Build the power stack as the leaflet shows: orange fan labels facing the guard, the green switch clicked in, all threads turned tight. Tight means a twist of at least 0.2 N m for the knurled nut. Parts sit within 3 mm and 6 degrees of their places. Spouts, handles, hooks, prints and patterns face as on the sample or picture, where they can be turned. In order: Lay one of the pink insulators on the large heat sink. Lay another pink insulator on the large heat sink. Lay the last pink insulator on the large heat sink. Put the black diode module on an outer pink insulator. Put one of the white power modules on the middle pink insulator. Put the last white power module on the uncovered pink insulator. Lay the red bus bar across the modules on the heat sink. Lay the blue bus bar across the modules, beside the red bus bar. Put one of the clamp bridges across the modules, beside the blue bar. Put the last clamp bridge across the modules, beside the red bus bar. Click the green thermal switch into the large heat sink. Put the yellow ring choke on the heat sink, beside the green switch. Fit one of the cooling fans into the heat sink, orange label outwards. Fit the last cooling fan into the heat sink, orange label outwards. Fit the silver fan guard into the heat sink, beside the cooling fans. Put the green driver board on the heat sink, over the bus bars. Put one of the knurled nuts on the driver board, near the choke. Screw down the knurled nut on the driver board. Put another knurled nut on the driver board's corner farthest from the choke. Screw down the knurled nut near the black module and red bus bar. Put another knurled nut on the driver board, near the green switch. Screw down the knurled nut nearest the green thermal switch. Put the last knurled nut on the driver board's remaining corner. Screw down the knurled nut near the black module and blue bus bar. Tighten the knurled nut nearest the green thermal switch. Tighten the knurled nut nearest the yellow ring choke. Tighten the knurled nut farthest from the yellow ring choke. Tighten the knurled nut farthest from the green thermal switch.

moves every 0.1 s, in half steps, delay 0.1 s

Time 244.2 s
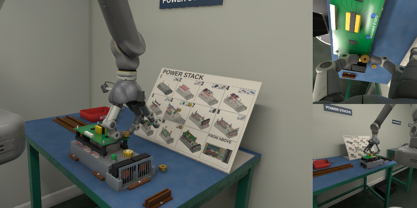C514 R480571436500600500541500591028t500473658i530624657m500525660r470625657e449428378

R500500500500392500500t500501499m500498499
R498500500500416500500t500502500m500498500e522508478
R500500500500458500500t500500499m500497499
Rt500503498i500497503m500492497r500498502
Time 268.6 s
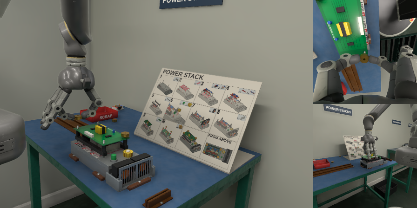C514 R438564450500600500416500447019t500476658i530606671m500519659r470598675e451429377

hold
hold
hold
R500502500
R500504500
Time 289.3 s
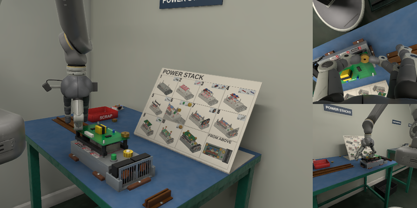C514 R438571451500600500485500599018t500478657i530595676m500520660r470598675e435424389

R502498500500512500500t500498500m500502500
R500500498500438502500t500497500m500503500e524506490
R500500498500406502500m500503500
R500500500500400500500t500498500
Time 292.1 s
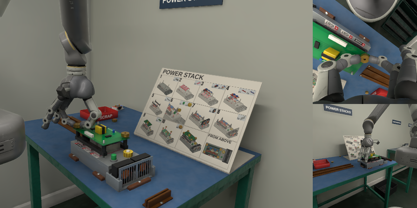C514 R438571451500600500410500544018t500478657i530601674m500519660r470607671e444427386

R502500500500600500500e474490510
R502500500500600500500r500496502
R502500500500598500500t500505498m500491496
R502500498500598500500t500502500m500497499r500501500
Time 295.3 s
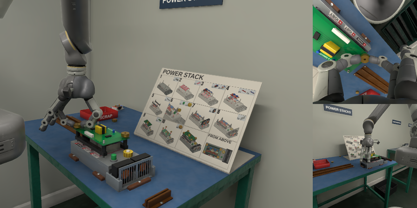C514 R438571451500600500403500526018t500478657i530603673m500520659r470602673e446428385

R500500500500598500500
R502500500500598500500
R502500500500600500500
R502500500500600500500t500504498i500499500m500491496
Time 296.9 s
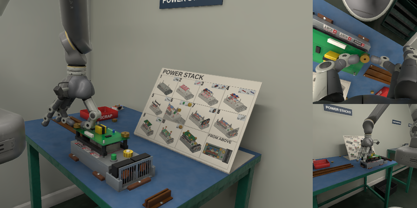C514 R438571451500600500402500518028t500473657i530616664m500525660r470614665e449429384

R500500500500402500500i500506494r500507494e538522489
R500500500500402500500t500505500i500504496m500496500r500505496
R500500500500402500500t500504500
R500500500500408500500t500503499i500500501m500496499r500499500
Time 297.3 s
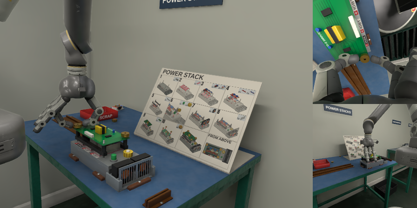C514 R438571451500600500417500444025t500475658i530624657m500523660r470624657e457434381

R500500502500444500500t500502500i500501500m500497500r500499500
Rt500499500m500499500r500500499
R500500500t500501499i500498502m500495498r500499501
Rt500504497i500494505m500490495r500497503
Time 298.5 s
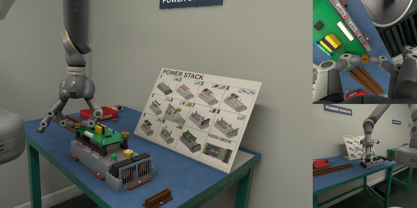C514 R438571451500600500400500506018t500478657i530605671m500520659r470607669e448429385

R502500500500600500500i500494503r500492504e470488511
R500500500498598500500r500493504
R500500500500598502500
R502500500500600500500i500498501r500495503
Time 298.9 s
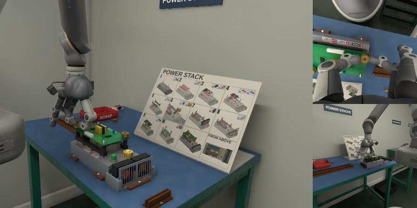C514 R438571451500600500433500574018t500478657i530598675m500520659r470598674e441426387

R502500500500600500500t500504499m500491497r500498501
R502500500500598500500t500501500i500499500m500497499r500501499
R502500500500584500500t500499500i500501499m500501500r500503498
R500500500500514500500t500498500m500502500
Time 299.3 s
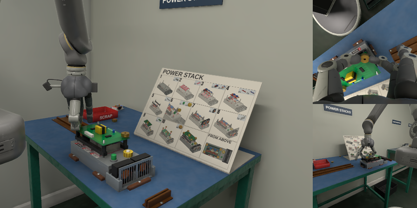C514 R438571451501600500503500600019t500477657i530596676m500520660r470596675e434424390

R500500500500438502500t500497499m500503499e524506490
R500500498500404502500
R502500500500400500500t500498500
R498500500500400500500m500501500
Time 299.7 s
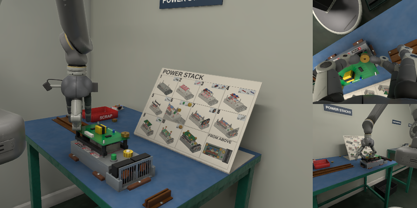C514 R438571451500600500460500591025t500474657i530598675m500523659r470599674e440426388

R500500500500400500500i500503499r500503499
R502502498500402500500i500513493m500501501r500514492e538514487
R500500500500402500500i500516490r500519489
R500500500500400500500i500516489r500516490
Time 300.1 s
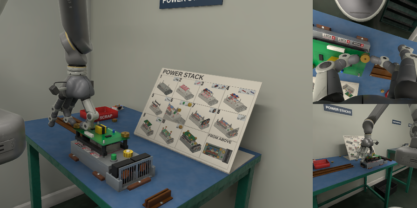C514 R438571451500600500407500537027t500474657i530605671m500524660r470607670e447429385

R500500500500400500500i500513490r500511492
R500500500500402500500t500499501i500510493r500507494
R500500500500402500500t500504501i500508494m500496500r500506494
R500500500500402500500t500508500m500490500e538522489
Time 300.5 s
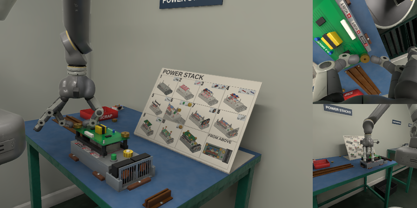C514 R438571451500600500408500461028t500473657i530622659m500524660r470622660e455433382

R500500500500410500500t500501500i500501499m500499500r500502498
R500500500500444500500t500502499i500498502m500496498r500498502
R500500500500482500500t500504497i500494505m500492495r500495504
Rt500506497i500493506m500489494r500493506
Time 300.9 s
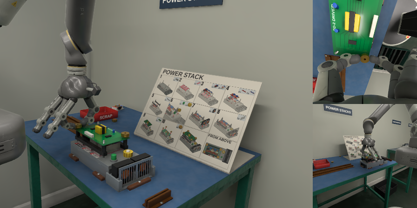C514 R438571451500600500441500419021t500476658i530624658m500521660r470623658e460436381

Ri500492506m500491495r500492506
R500500500500508500500t500507497i500492506m500489495r500492506
R500500500500544500500i500492506r500492506
R500500500500580500500i500492505r500492505
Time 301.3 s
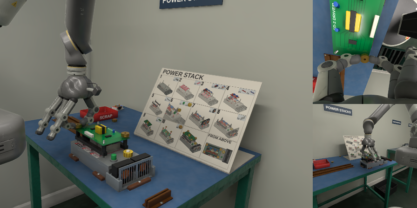C514 R438571451500600500435500424018t500478657i530614666m500520659r470614665e458435381

R500500500500596500500t500506498i500492505r500492505
R500498500500600500500i500492505r500492505e468482509
R500498500500600500500i500492505r500492505
R500500500500600500500r500492504
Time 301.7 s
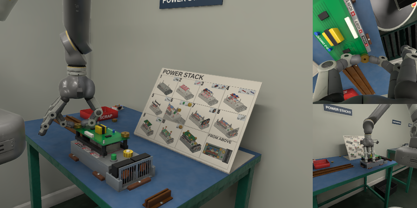C514 R438571451500600500401500488018t500478657i530604672m500520659r470604671e451430384

R500500500500598500500i500497502r500492504
R502500500500598500500
R500500500500598500500
R500500500500598500500i500501499r500498501
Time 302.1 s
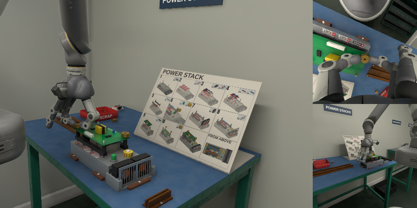C514 R438571451500600500421500561018t500478657i530600675m500520659r470596676e442427387

R502500500500598500500
R502500500500598500500t500505498m500492496e480494508
R500500500500598500500t500502499i500500501m500497499
R500500500500592502500t500499500m500501500r500501500
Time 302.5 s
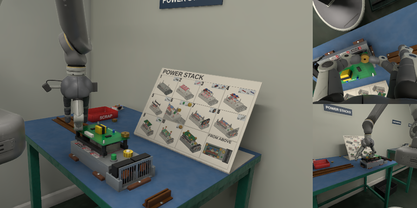C514 R438571451501600500485500599018t500478657i530601674m500520659r470595676e436425389

R500500500500556502500t500498500m500502500
R502500500500518500500t500496500m500503500
Ri500499500
Rm500502500
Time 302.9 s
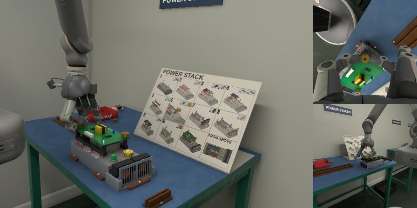C514 R438571451500600500521500598024t500475657i530601675m500523660r470596676e435424390

Ri500508495r500511494
Ri500513492r500517490
R500498500i500513491m500501500r500516490
R500490500i500510492r500516489
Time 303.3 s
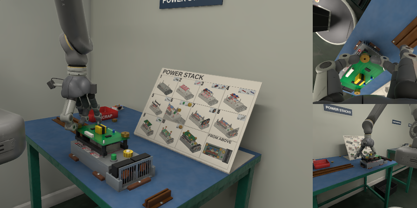C514 R438571451500600500520500598027t500474657i530609670m500524660r470608669e435424390

R500482502t500496500i500510492m500504500r500513490
R500474506500502500500i500511491r500510492
R504470518500506500500t500496501i500509493
R507478544500512500500
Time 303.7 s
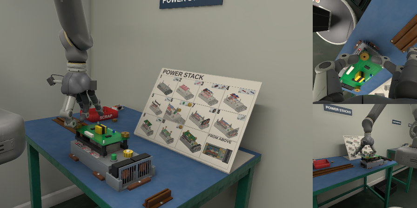C514 R438567452500600500521500598033t500471657i530621660m500528660r470623659e432423387

R511492572500516500500
R516500596500522500500r500501499
R518502610500528500500
R518500616500530500500
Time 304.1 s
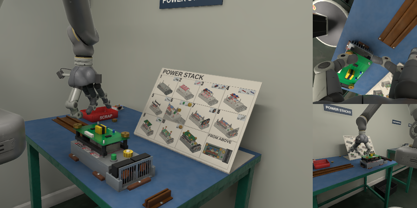C514 R441565469500600500536500593035t500469658i530625657m500528660r470624657e439429400

R518500620500528500500e529550575
R518500620502528500500e523554574
R520502616502530498500e513556574
R518506618502530498500
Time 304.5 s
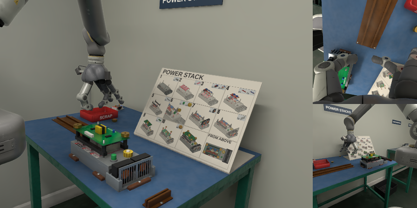C514 R445565496499600499556501583036t500469658i530625657m500528660r470625657e444442417

R518516620502528498500
R520534616502528498500
R520550612502528498500
R516560602504524500500
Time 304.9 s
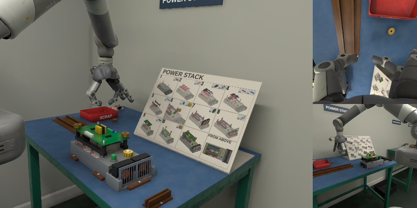C514 R449570522500600498574501568036t500469658i530625657m500528660r470625657e442461437

R514562592504522500500
R513560578504518498500
R511558562504514498500
R509548542502510498500
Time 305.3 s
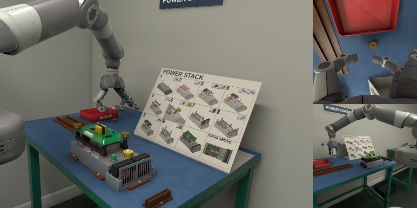C514 R452584542500600499583501555036t500469658i530625657m500528660r470625657e438485451

R506528520
R504510506
R502502502
hold
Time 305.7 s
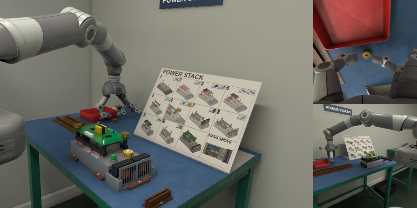C514 R453589546500600499585500553036t500469658i530625657m500528660r470625657e437491453

hold
hold
hold
hold
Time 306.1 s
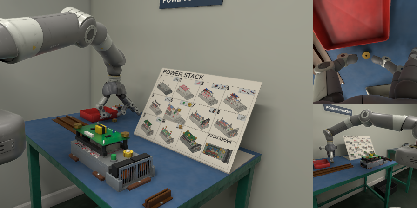C514 R453589546500600500585500553036t500469658i530625657m500528660r470625657e437491453

R504500500
R506502498500502500500
R508510498
R508518500
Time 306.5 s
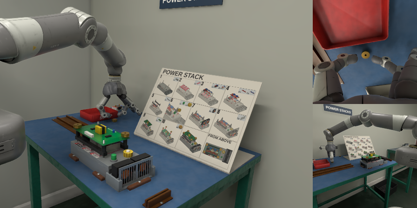C514 R454590546500600500585500552036t500469658i530625657m500528660r470625657e438492453

R506524500
R502524500
R500516500502500500500
R498508500
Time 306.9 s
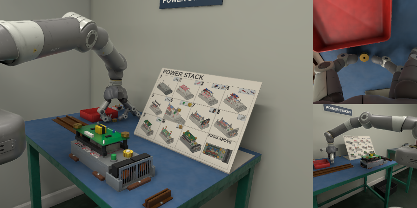C514 R454595546500600500585500552036t500469658i530625657m500528660r470625657e438494453

hold
hold
hold
Rt500505500m500496500
Rt500512500m500489500
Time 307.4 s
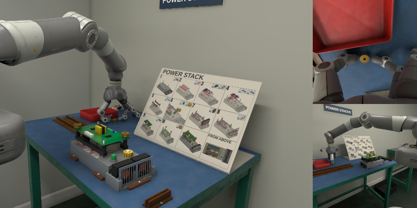C514 R454595546500600500585500552034t500470658i530625657m500528660r470625657e438494453

Rt500502499i500499501m500497499r500498501
Rt500501500i500500499m500498500r500500501
Rt500497500m500499500
Rt500500499i500499501m500495499r500498502
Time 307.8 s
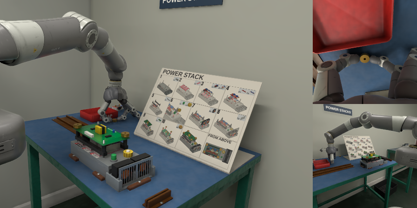C514 R454595546500600500585500552025t500474658i530622659m500523660r470624657e438494453

Rt500502498i500496503m500493498r500493506
Rt500505500i500504496m500496500r500501499
Rt500501500m500500501r500503498
Rt500502499i500501499m500498499r500501500
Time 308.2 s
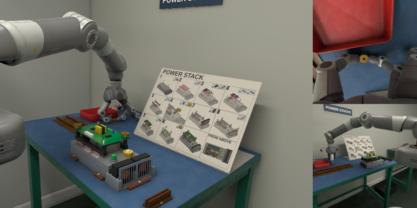C514 R454595546500600500585500552021t500475658i530623659m500520660r470623658e438494453

Rt500503498i500492506m500495497r500492506
Ri500492506r500493506
Rt500504499i500492506m500494498r500490507
Ri500492505r500493505
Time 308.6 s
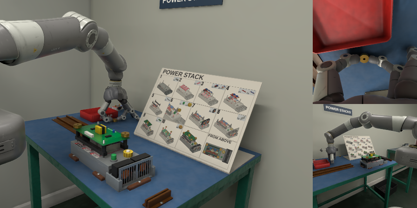C514 R455595546501600501585499552020t500476657i530616664m500519659r470616665e438494453

Ri500492505r500493505
Ri500492505
R496502498i500492505m500494497r500496503
R496500498
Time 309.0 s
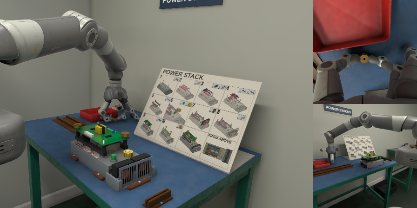C514 R455595546502600501585498552020t500476658i530610668m500519660r470611668e438493453

R496498496498500504500i500492505
R498492494
R498470486i500492504r500497502
R500444472498502502500i500492504e518440474
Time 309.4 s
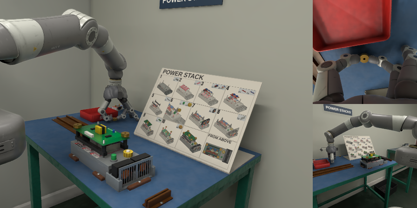C514 R454592545500600500585500552020t500476658i530603672m500519660r470608670e439490452

R507428450500506502500i500493504
R507426430500506502500
R508424412498508500500i500496502
R508420398498508500500
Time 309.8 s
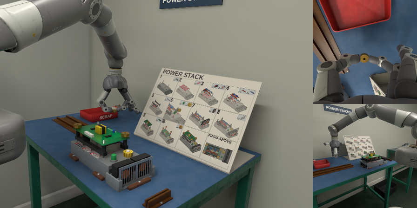C514 R456576530500600501588499548020t500476658i530596675m500519660r470606672e444466440

R510424388498510502500
R512432384498510502500
R510450384498510500500
R508472382498510500500
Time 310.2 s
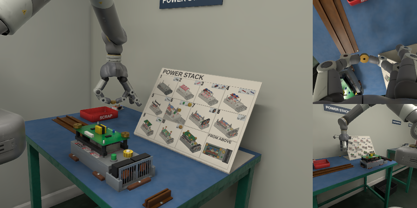C514 R458561505501600501591499541020t500476658i530595676m500519660r470606672e443443419

R510488382498510502500
R512496384498510502500e491452426
R512500384498510502500e487458428
R510500384498510500500e477460432
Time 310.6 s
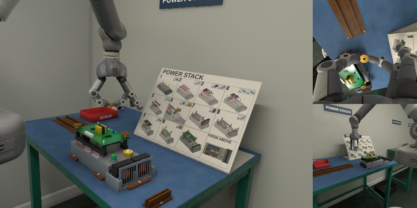C514 R461560478500600501594500534019t500476658i530595676m500519660r470606672e440431401

R510498384498510500500
R510498384498510500500
R510500382498510502500
R510500384498510502500
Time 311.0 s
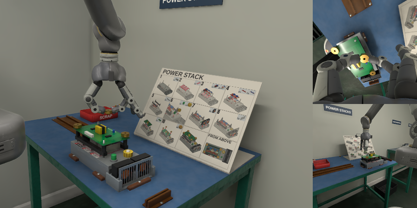C514 R463560452500600501596500527019t500476658i530595676m500519660r470606672e432423386

R510500388498510500500
R510500392498508500500
R508502408498508500500
R507508430498506500500
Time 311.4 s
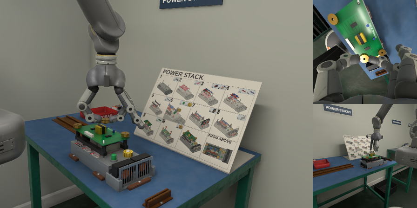C514 R465560428500600501598499520019t500476658i530595676m500519660r470606672e422418376

R505512458
R502514482498502500500
R500510494
R500504500
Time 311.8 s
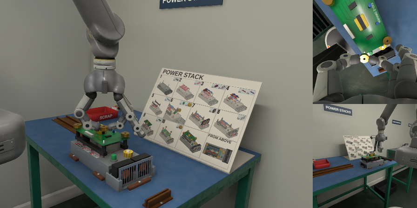C514 R466563422500600501598500518019t500476658i530595676m500519660r470606672e422418375

hold
hold
hold
R500502500
R500504500
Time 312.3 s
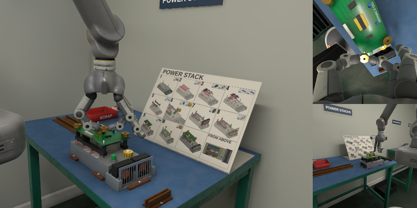C514 R466563423500600500598500518019t500476658i530595676m500519660r470606672e422418375

R500510500
R500516500500502502500
R500520500
R500522500500500500500
